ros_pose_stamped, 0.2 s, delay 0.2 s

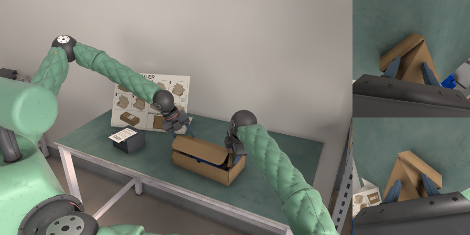R 769 -134 103, 23 36 -90, -47 -77 -43, 56. L 720 90 102, 36 -22 -91, 77 -48 42, 55. Camera -15 -739 770, 57 69 -45, 76 -65 -4
right_pose: {position: {x: 0.7687, y: -0.1339, z: 0.1033}, orientation: {x: -0.939, y: 0.267, z: -0.064, w: 0.210}}
right_gripper: {position: 0.0555}
left_pose: {position: {x: 0.7197, y: 0.0905, z: 0.1022}, orientation: {x: 0.854, y: 0.473, z: 0.106, w: 0.187}}
left_gripper: {position: 0.0551}

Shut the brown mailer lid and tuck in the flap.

right_pose: {position: {x: 0.7024, y: -0.1452, z: 0.1511}, orientation: {x: -0.939, y: 0.268, z: -0.062, w: 0.208}}
right_gripper: {position: 0.0704}
left_pose: {position: {x: 0.7191, y: 0.0902, z: 0.1026}, orientation: {x: 0.854, y: 0.474, z: 0.106, w: 0.187}}
left_gripper: {position: 0.0546}
